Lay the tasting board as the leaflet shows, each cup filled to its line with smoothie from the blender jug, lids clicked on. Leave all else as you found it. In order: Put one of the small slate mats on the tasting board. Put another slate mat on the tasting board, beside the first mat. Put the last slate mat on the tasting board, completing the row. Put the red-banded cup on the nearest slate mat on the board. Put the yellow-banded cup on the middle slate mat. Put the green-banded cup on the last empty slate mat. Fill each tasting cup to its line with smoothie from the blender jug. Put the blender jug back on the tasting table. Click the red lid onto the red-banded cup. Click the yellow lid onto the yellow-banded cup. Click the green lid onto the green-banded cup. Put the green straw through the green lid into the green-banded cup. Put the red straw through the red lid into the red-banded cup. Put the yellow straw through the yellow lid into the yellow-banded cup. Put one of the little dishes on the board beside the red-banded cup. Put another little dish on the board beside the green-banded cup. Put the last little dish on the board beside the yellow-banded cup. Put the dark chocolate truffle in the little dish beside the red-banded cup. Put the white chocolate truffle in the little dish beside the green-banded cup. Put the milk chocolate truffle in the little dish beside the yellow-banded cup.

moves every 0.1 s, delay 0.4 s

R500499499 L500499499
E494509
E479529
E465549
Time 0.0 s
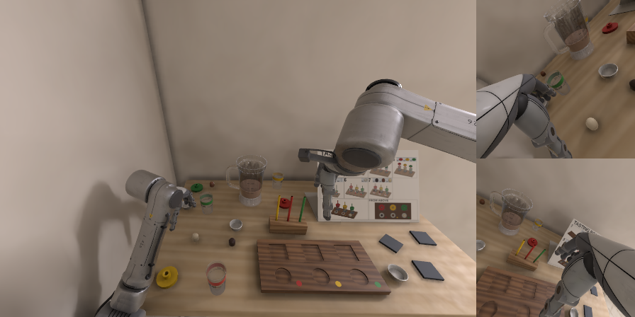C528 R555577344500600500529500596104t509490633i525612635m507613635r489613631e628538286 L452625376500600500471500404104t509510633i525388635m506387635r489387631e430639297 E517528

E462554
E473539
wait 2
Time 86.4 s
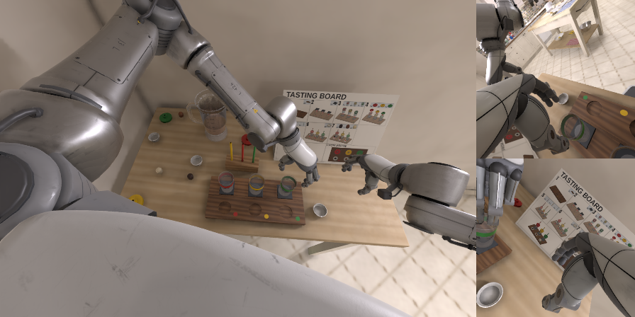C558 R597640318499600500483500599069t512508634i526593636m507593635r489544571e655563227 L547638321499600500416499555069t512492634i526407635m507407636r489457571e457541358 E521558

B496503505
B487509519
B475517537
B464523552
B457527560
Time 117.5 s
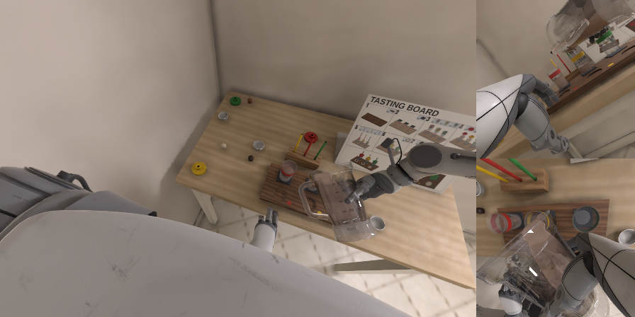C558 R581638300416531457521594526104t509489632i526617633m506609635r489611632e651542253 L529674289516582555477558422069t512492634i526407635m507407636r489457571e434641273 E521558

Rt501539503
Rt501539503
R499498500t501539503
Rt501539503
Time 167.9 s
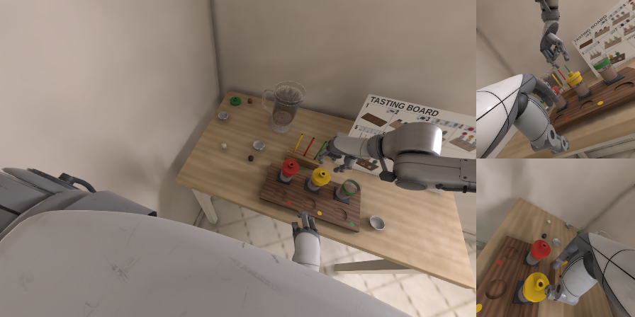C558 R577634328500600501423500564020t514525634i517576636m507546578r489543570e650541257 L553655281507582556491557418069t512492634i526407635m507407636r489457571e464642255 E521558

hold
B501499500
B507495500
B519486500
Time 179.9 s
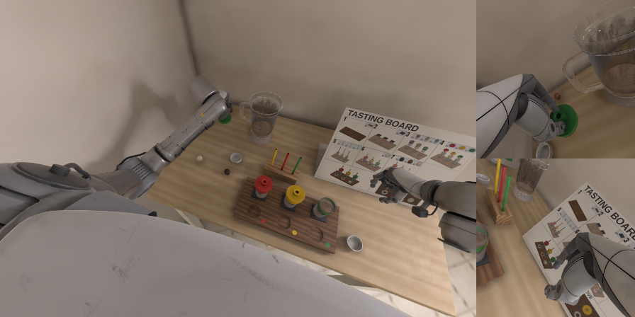C558 R619647310500600500483500599021t514525634i517576636m507547580r489543571e656553216 L486647397500600501472501404007t516466633i517434634m507452568r489453560e424626309 E521558

L523480452498509501500t501484495e509503499
L527483452498509501500t501484495e514503501
L531487454499509500500t501484495
L534491456499510500500t501484495
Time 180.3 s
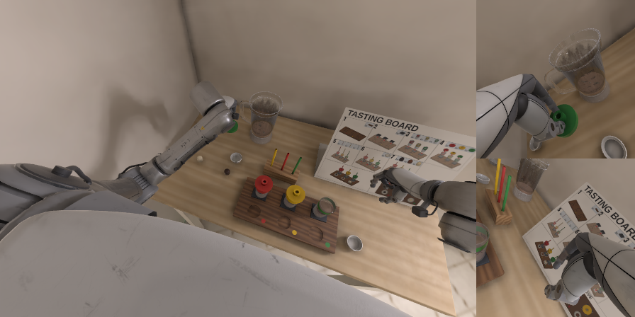C558 R619647310500600500483500599021t514525634i517576636m507547580r489543571e656553216 L494637376500600501465501407006t516466633i517434635m507452568r489453560e424629303 E521558

L538494459499510500500t501484495
L541498460499510500500t501484495
L543502463499510500500t501484495
L544504466499510500500t501484495
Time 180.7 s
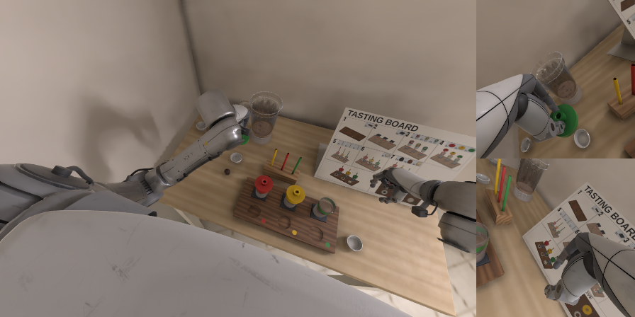C558 R619647310500600500483500599021t514525634i517576636m507547580r489543571e656553216 L505630357500600501453501412006t516466633i517434635m507452568r489453560e430631302 E521558

L545505468499510499500t501484495e529500502
L546506468499510499500t501484495e523494513
L545507468499510499500t501484495e520489522
L545506468499510499500t501484495e521483530
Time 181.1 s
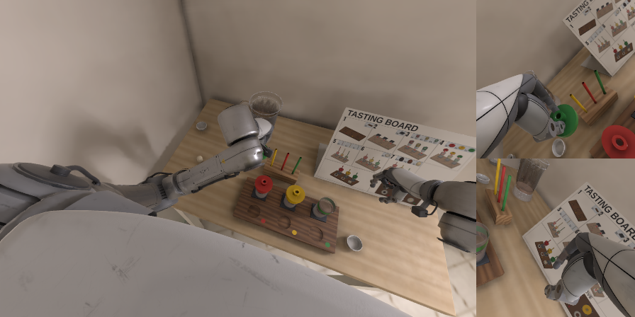C558 R619647311500600500483500599021t514525634i517576636m507547580r489543571e656553216 L522629341499600501441500419006t516466633i517434635m507452568r489453560e442633301 E521558

L545506468500510499500t501484495e523478534
L545506468500510499500t501484495e527473535
L545507468499509499500t501484495e533476525
L545506468498508499500t501484495e537486508
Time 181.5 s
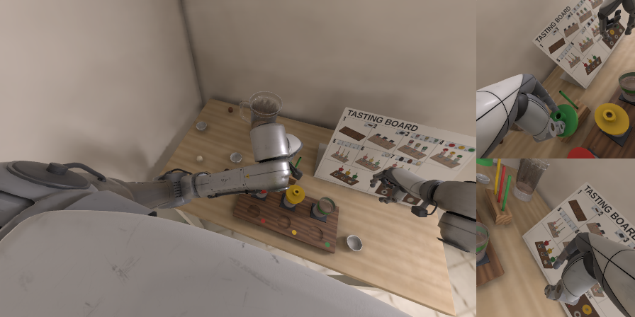C558 R619647311500600500483500599021t514525634i517576636m507547580r489543571e656553216 L542632327499600500430500429006t516466633i517434635m507452568r489453560e452631306 E521558

L543506468499508499500t501484495e538494495
L539506469499507499500t501484495e535497489
L527506476499506499500t501484495e523498491
L507505487500504499500t501484495
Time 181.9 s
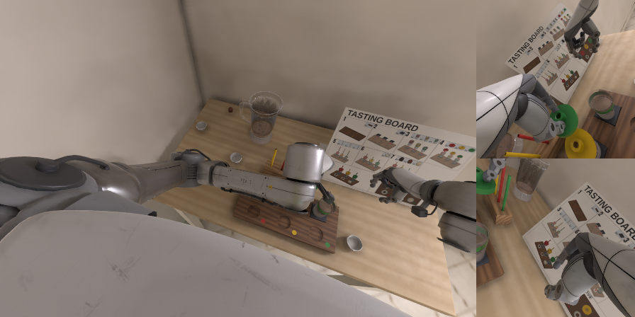C558 R619647310500600500483500599021t514525634i517576636m507547580r489543571e656553216 L562635314499600501421500439006t516466633i517434635m507452568r489453560e464622318 E521558

L495504496500502498500t501484495
L493502500t501487496i502514495
Lt500493498i501508498
Lt500495499i501506499
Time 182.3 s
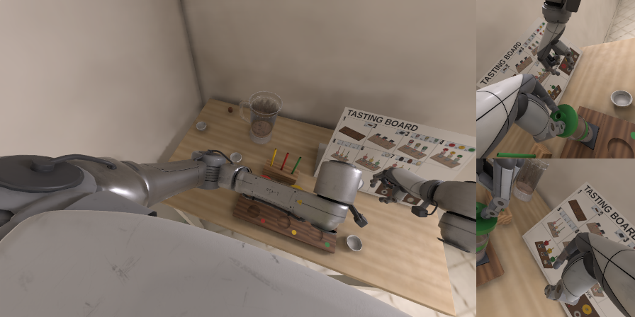C558 R618647311500600500483500599021t514525634i517576636m507547580r489543571e655553216 L578638302499600500415499447006t516466633i517434635m507452568r489453560e478619315 E521558

Lt500494498i501506498
Lt500492499i501508498
Lt500492498
L497498500
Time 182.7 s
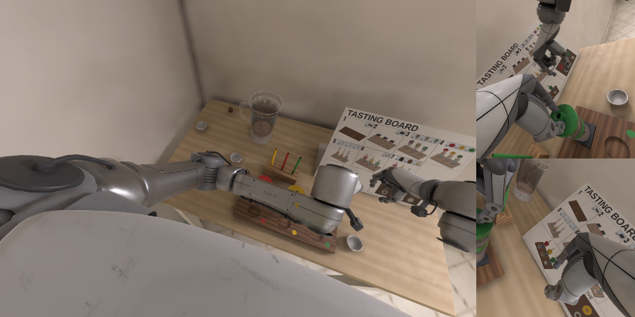C558 R618647311500600500483500599021t514525634i517576636m507547580r489543571e656553216 L577640301500600500414500449007t516466633i517434635m507452568r489453560e477620315 E521558

hold
hold
hold
L499506499
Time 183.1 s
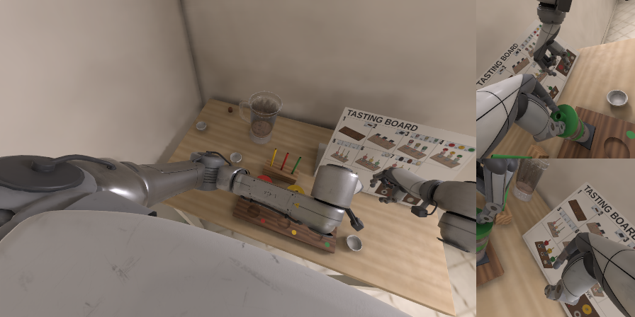C558 R618647311500600500483500599021t514525634i517576636m507547580r489543571e656553216 L577640301500600500414500449007t516466634i517433635m507452568r489453560e476620315 E521558

L499512499
L498515499
L498513499
L498511499
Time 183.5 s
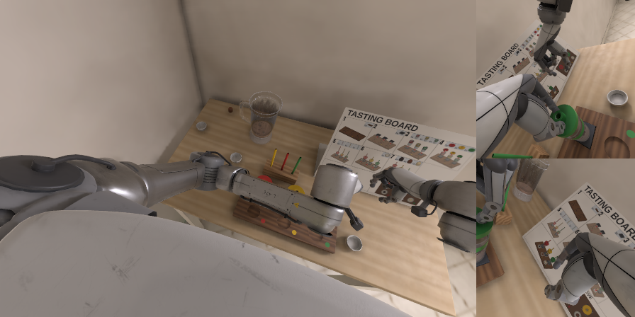C558 R618647311500600500483500599021t514525634i517576636m507547580r489543571e656553216 L577639301500600500414500449007t516466634i517433635m507452568r489453560e476620315 E521558

L499509499
L499507500
L498507500t500491498i501510497
L498509500t501489497i502511496
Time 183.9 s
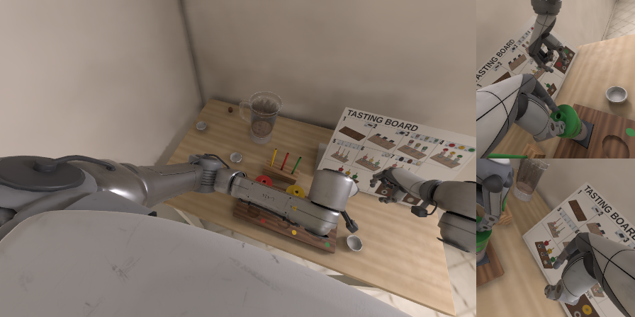C558 R618647311500600500483500599021t514525634i517576636m507547580r489543571e656553216 L577645301500600500414500449007t516466634i517433635m507452568r489453560e474622314 E521558

L498509499t501486496i502513496
L499509499t501485496i502515495
Lt502483495i503517494
L499506499t501481494i503519493
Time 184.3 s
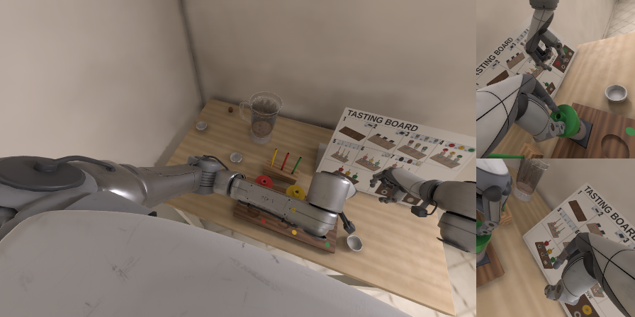C558 R619647311500600500483500599021t514525634i517576636m507547580r489543571e656554216 L577647302501600500414501449008t516467634i517434635m507452568r489453560e474623313 E521558

L498503499t502481494
L498502499t501481494
L498500499t501481494i503518494
L498500499t501481494
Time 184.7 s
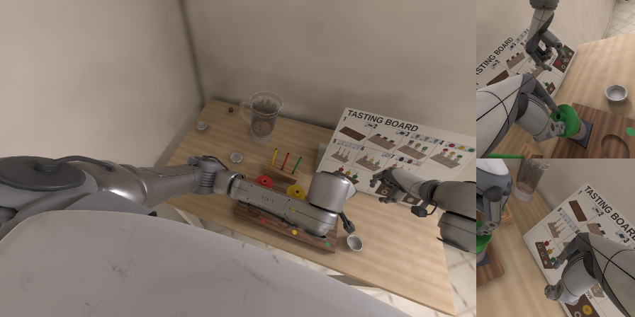C558 R619647311500600500483500599021t514525634i517576636m507547580r489543571e656554217 L578647302501600500414501449007t516466634i517434635m507452568r489453560e474623313 E521558

Lt501481494
Lt501482494
Lt501482494
Lt501482494
